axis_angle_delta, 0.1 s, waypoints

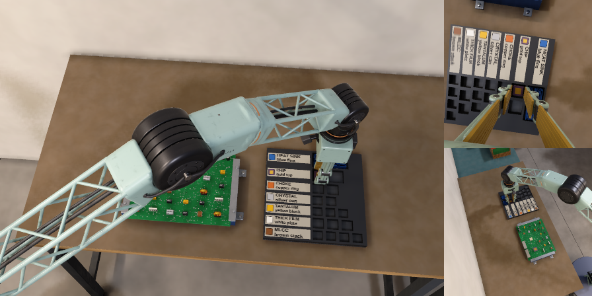R 606 -872 901, 0 0 -100, 100 -1 0, 37. Base. Camera -82 -637 2223, 49 4 -87, 7 -100 -1

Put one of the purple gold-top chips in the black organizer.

position: 0.0 0.0 0.0; rotation: 0.54 -0.82 -0.18 0.3; gripper: 3.9
base: 0.0 0.0 0.0
